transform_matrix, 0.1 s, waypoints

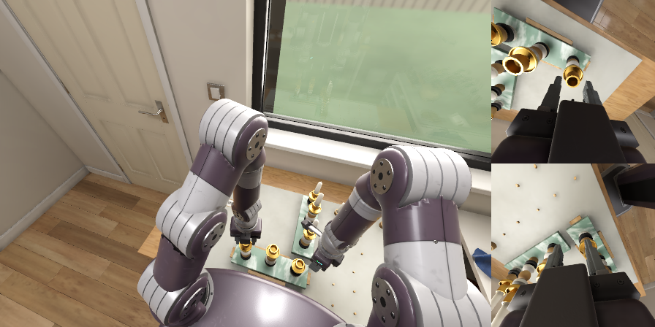R 296 -137 173, 0 1 -100, -92 39 0, 44. L 280 113 194, -1 1 -100, -26 97 1, 44. Base. Camera 17 24 892, 64 22 -74, 32 -95 0
right matrix: -0.392 -0.920 0.001 0.296 -0.920 0.392 0.006 -0.137 -0.006 0.001 -1.000 0.173; gripper: 0.044
left matrix: -0.967 -0.255 -0.005 0.280 -0.256 0.967 0.007 0.113 0.003 0.008 -1.000 0.194; gripper: 0.044
base: 0.000 0.000 0.000

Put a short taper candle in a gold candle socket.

right matrix: -0.397 -0.918 0.001 0.298 -0.918 0.397 -0.003 -0.145 0.002 -0.003 -1.000 0.172
left matrix: -0.953 -0.304 -0.004 0.279 -0.304 0.953 0.005 0.114 0.002 0.006 -1.000 0.195
base: 0.001 0.000 0.000
